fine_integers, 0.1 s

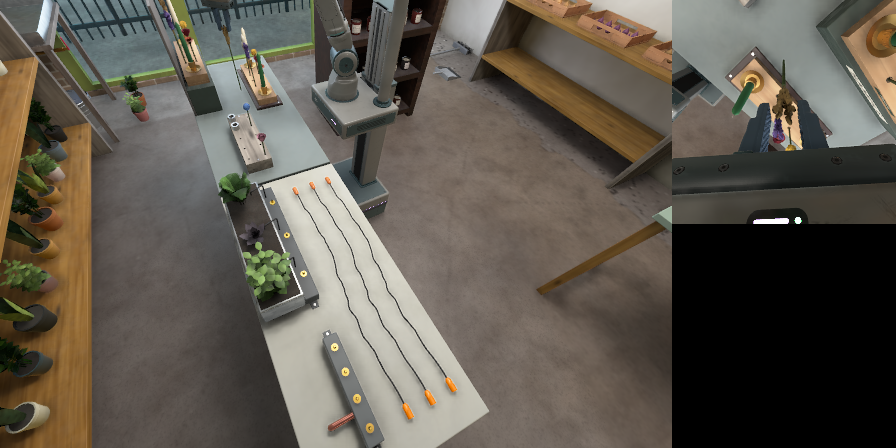R 494 -235 352, -1 0 -100, 79 -62 0, 27. Base. Camera 712 1116 873, -28 -48 -83, -88 47 4
49400,-23544,35164,-28247,-13725,87,2704,0,0,0

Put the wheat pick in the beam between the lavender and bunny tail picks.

47061,-28666,34755,-28285,-13723,127,2579,0,-1,-3
